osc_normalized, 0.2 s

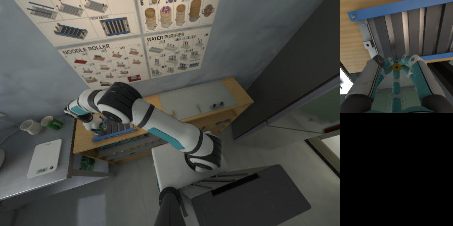R 440 531 897, 0 -1 -100, -89 -45 0, 20, tips 0 -16 147, 17 -5 146, 11 16 147, -11 15 147, -17 -5 146. Base. Camera 6 170 1631, 49 -15 -86, -30 -96 0

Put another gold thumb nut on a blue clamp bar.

[-0.102, 0.290, -0.004, -0.003, -0.009, 0.295, 0.93, 0.000, 0.000, 0.000, 0.000, 0.000, 0.000, 0.000, 0.000, 0.000, 0.000, 0.000, 0.000, 0.000, 0.000, 0.000, 0.000, 0.000, 0.000]
